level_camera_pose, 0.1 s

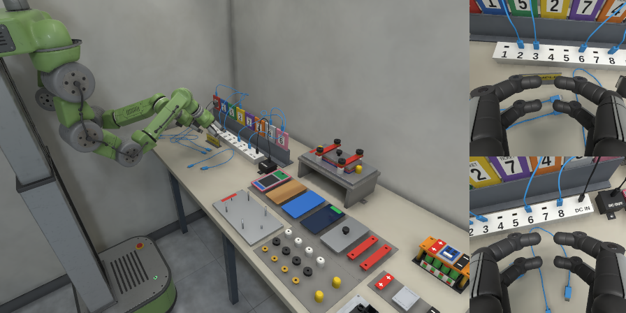R -100 610 1170, 54 79 28, 41 5 -91, 15, tips 19 -15 130, 18 15 131, -18 15 130, -18 -15 130. L -198 629 1267, 60 68 42, 58 -2 -81, 14, tips 18 15 130, 18 -15 131, -18 -15 130, -18 15 130. Base. Camera 1557, -3 54 84, 100 5 0
R475653542554579528541505409015t500500500i500500500m500500500r500500500 L451657567560568542558498419014t500500500i500500500m500500500r500500500 B500500500

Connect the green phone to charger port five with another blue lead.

R472659527533593517534505406015 L449661554537589526561498420014t500501500r500501500
